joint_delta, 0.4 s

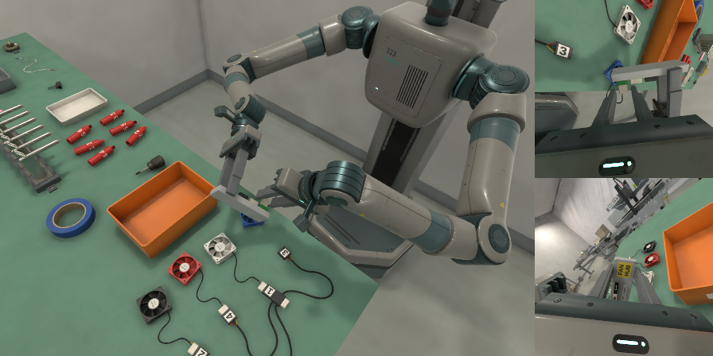R joints 66 35 -66 106 -153 37 -82, 779 -13 135, 76 62 -21, 25 -58 -78, 47. L joints 70 29 -52 91 89 -79 90, 692 40 96, 13 -65 -75, 55 -58 60, 34. Torso joints 597. Camera 1005 404 728, -43 -50 -75, -77 63 2

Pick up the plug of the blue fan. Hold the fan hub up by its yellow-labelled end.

R500501501500501499500490 L521508498505487486432524
